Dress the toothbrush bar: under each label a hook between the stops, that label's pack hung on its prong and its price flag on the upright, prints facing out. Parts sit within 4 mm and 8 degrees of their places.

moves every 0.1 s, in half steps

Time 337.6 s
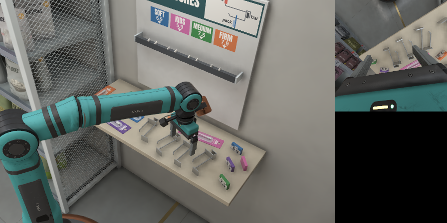C541 R524736474500600500442500582110

R498498499
R502500501501500498500
R505504503504500493500
R511510505509498489500
R518516509514496483460
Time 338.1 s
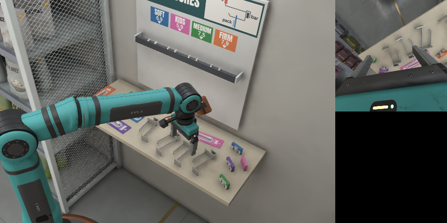C541 R526737475503600502442500582110

R526524512520496477460
R534532518524496471460
R539536521528494466475
R541538525530494462500
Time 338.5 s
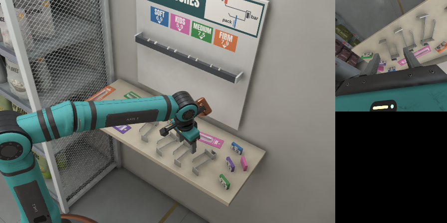C541 R531742478517597515440498580064

R543540526531494461500
R544542527531496461500
R544546527529496459500
R543548529528498461500
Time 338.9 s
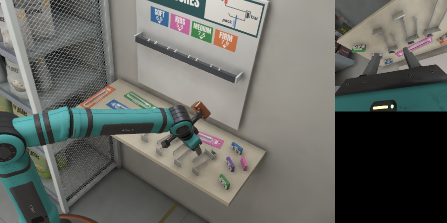C541 R538749482535589531437497578064

R541552529525500462500
R539558528522502464500
R532562524516502472500
R524562518511502481500
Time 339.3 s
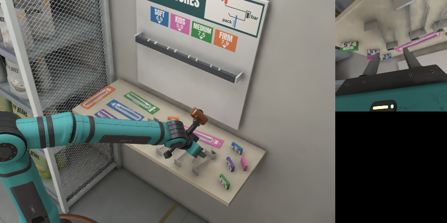C541 R544758487549577540437499578064

R514552512
R507540507502500497500
R502526504
hold
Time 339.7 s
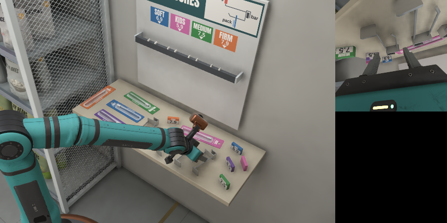C541 R545765488551575541437500578064

R500504500
hold
hold
R498498499
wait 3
R496496499
hold
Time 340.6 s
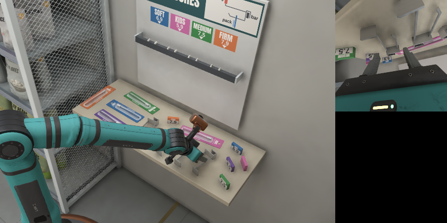C541 R545765488551575541437500578064

hold
R498496499
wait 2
R500506500
R502516501498500499500
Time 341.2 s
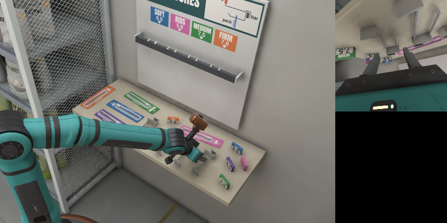C541 R545765488551575542437500578064

R505530503498498499500
R507540504
R508544506
R507542504
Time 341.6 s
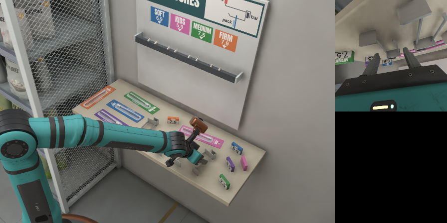C541 R546770489551576541437500577064

R505534503
R503524502
hold
R500506500
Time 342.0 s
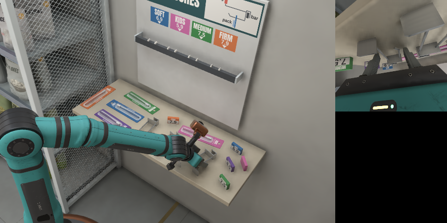C541 R547775489551575541436501577064

hold
R497500501500500500474
hold
hold
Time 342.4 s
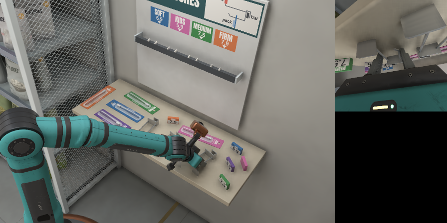C541 R547776489551575541436500577045

R498498499
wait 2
R498484499500500500490
R498468499
R500442500
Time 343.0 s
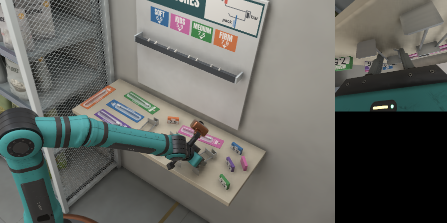C541 R547774489551576541436500577045

R497422501499500497500
R496402502491496492500
R494388506484494484500
R493380507475490476500
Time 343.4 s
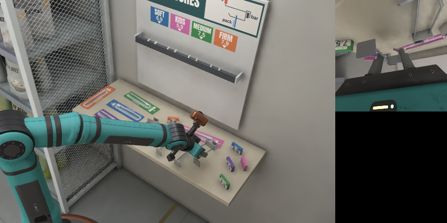C541 R547760490553576539435507576045

R491378511469488470500
R489382512464488467500
R491388513463488466500
R490394515462488463500
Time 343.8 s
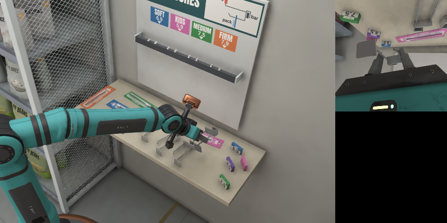C541 R546742491563572529434531568045

R490396515462488463500
R489400517462488463500
R488400518464490464500
R489404519465490462500
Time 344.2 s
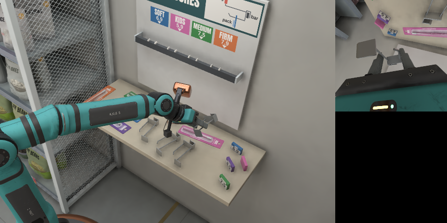C541 R544728494575563520438556555045

R489406519465492462500
R488406521466492461500
R487408523464492460500
R488410526464492460500
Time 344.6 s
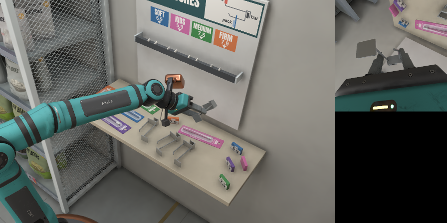C541 R543714497586550513450576541045

R489414527464494460500
R490414529467494459500
R491416532468494457500
R490416537468494457500
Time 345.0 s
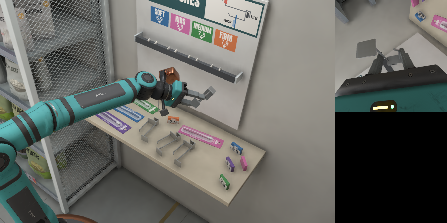C541 R541701502594532508467591524045

R493418539468496457500
R496420545468496457500
R502424552470496458500
R513432564473496461500
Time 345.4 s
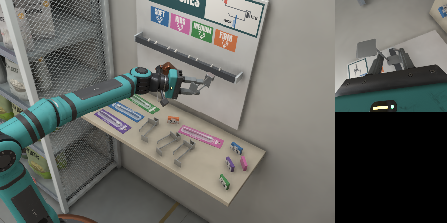C541 R541690509599512507488599508045

R522442572477496466500
R533460573485498476500
R536474565
R532488550
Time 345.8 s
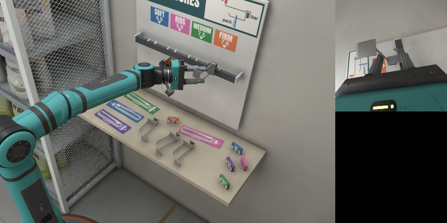C541 R546684520600500507500600500045

R523494534
R514498519
hold
hold
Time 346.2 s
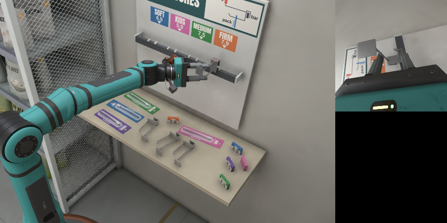C541 R548684524600499507501600500045

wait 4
R498496496
R499496494
hold
hold
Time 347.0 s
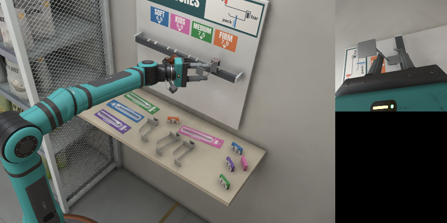C541 R548684523600499507501600500045

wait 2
R503506502
R506514506500500500500
R507526507
R504532505
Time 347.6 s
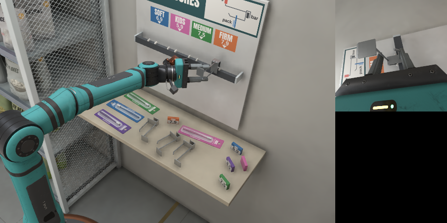C541 R549686524600500507500600500045

R502538501
R498540499
R498536499503500499500
R498528499504500498500
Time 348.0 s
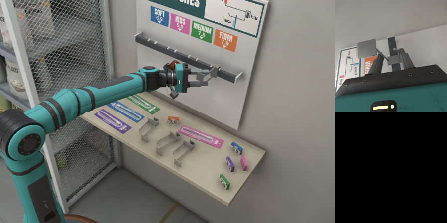C541 R549692524600499507501600500045

hold
R498508499504498498500
hold
hold
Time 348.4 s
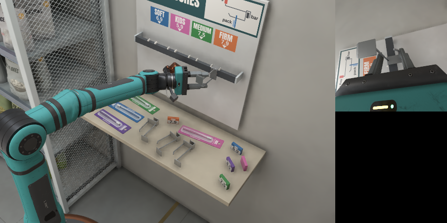C541 R549694524600498508502600502045

hold
hold
R499500497500500500519
hold
hold
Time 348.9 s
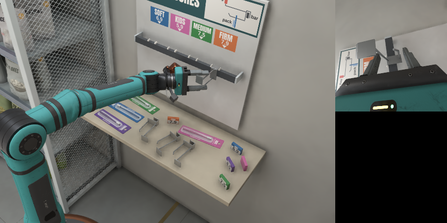C541 R549694524600498507502600502064

R498496499
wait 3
R485498497
R469498496
R446498495502500501500
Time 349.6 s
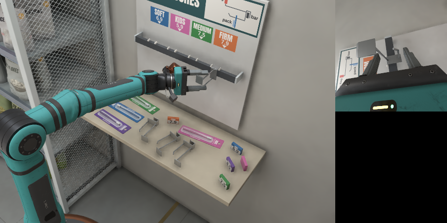C541 R548694525600498508502600502064

R430500494502498504500
R418514501506498513500
R415532506511496524500
R423546504518496534500
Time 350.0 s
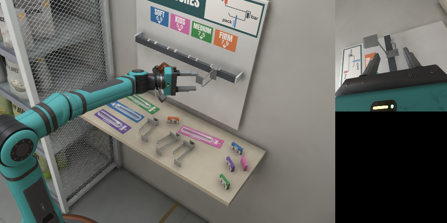C541 R537696524600503509497600504064

R436554498521496540500
R451558487523496544500
R464556478525496545500
R474556471527496547500
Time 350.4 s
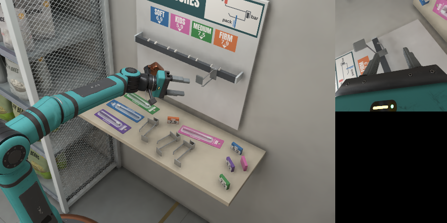C541 R528705523597523512475596515064

R480554465527498547500
R485554461528498545500
R488554461528500545500
R489554459529500543500
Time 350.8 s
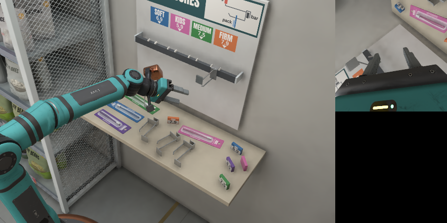C541 R526713519590541517456586525064

R490556457532502543500
R492558458532502543500
R493560457533504541500
R493560457534504539500
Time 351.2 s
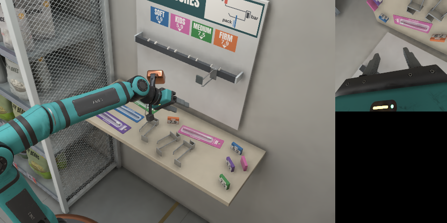C541 R525723512577559525436566540064

R492562458534504539500
R492566458535506538500
R492568461537508539500
R492570461538508537500
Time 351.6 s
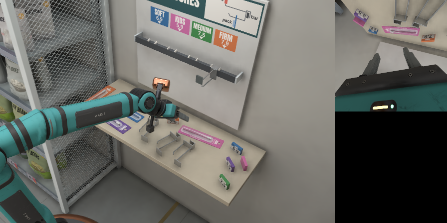C541 R524733505564568535426544551064

R493574464538510537500
R494580465537510534500
R495586468536510533500
R499590473533510529500
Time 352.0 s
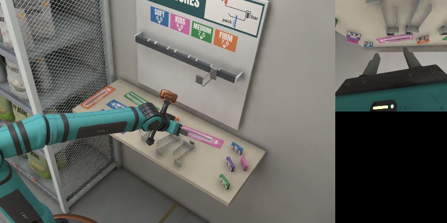C541 R523745500553572546423518561064

R499592480529508524500
R502588489521506519500
R504578498514504512500
R506558502
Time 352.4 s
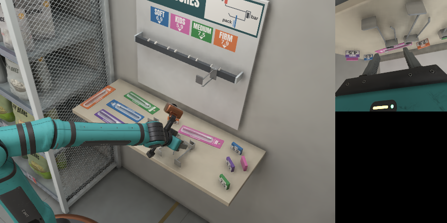C541 R524759498546571553424501565064

R502540504
R502522504500500500500
hold
hold
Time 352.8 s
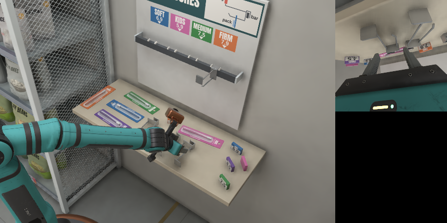C541 R524765499546571554424499565064

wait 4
R497498501
hold
hold
hold
R502512501
R504528505499502497500
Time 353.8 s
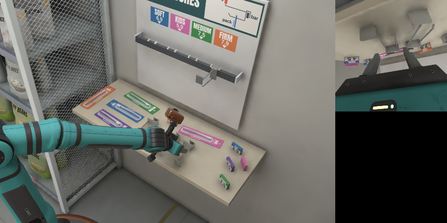C541 R524765499546571554424499565064

R507544507
R507552507
R507548507
R506538506
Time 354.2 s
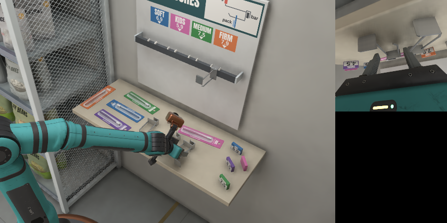C541 R526772500547571553425500566064

R502524504
hold
hold
R498500499500500500474
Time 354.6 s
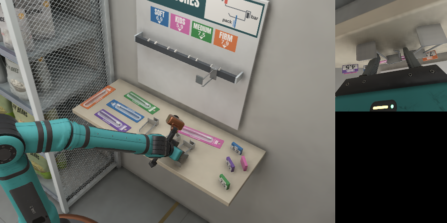C541 R526776501547571553425500566064

R498498499
hold
hold
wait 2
R498484499500500500490
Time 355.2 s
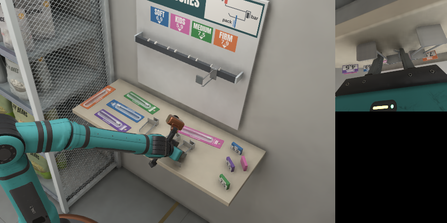C541 R526776501547571553425500566045

R498466499
R498442499
R498422499498500499500
R498402503493496493500
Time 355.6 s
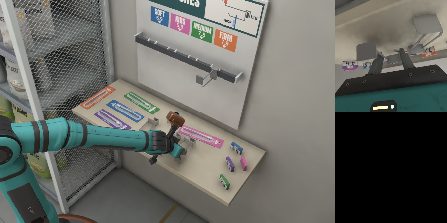C541 R526770501547571553425500566045

R496386507486494486500
R493378510476490475500
R491376513471488468500
R492378516467488463500
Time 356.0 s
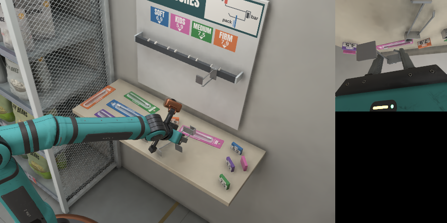C541 R525752502552571548423515562045

R491384518467488463500
R489388519465490462500
R489392519466490461500
R490396522466492461500
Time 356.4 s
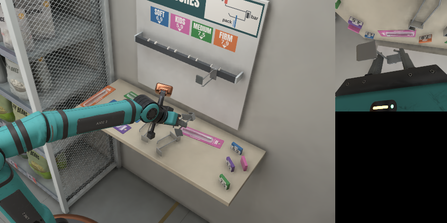C541 R524736505563568538425540552045

R490400522466492461500
R489402524467494459500
R488404526467494459500
R488406528468496457500
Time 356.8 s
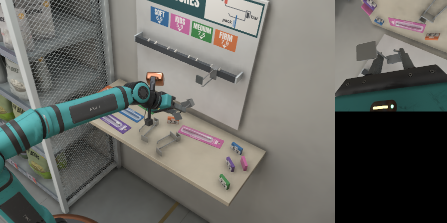C541 R522721509575560529434563540045

R487408530469496456500
R488412533469498456500
R488414533471498454500
R488416536471498454500
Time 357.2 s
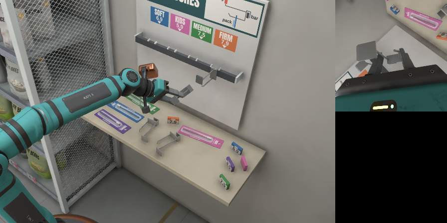C541 R521708513586545522450582527045

R487418537472500455500
R490418541473500453500
R490422544473500453500
R495424552474500452500
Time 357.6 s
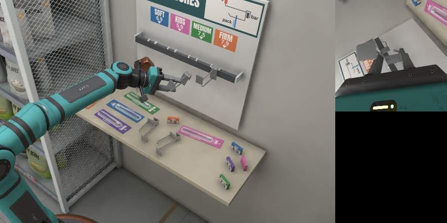C541 R519696519595526517472595514045

R499428559476500453500
R511434570480502458500
R521444577483502465500
R532462574488500475500
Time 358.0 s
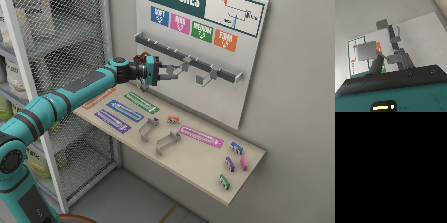C541 R520686529599506514494600503045

R536478565
R531488547
R524496533499500497500
R515496517
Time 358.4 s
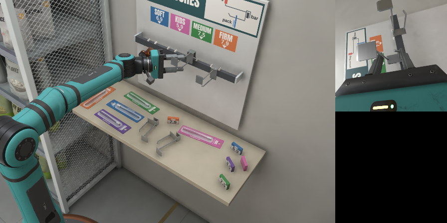C541 R525683539599500514500600500045

hold
R502496501
hold
hold
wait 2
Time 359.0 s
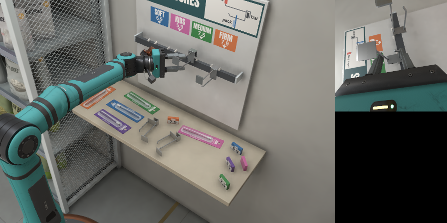C541 R526684540599500514500600500045

hold
R501496496
hold
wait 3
R502506501
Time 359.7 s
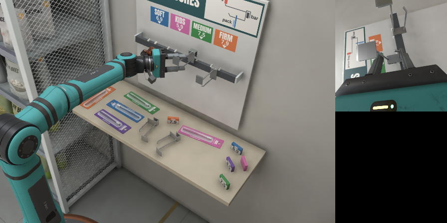C541 R526684540599500514500600500045

R505514503
R507526504
R505532503
R502540501
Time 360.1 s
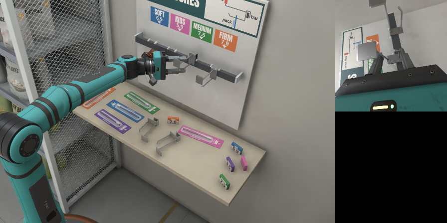C541 R527687541599500514500600500045

R500542500501500498500
R499538497502500497500
R499528497505500496500
hold
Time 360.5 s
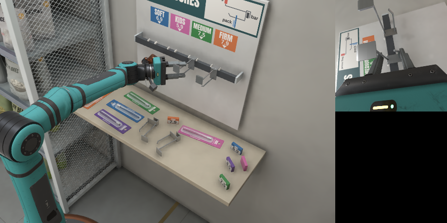C541 R527694541599498514501600501045

hold
hold
hold
hold
R498498499500500500519
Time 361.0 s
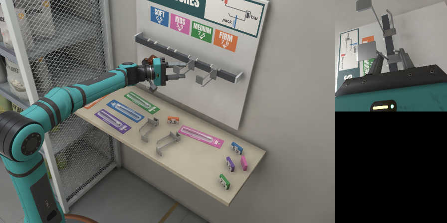C541 R527694541599498514502600502045

hold
hold
hold
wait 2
R484498494
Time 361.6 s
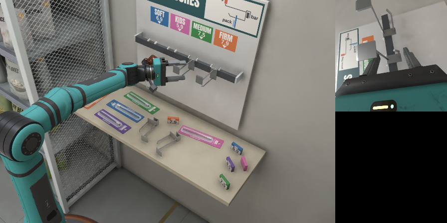C541 R527694541599498514502600502064

R469498492
R446498491
R430504490503500502500
R419522499509498511500
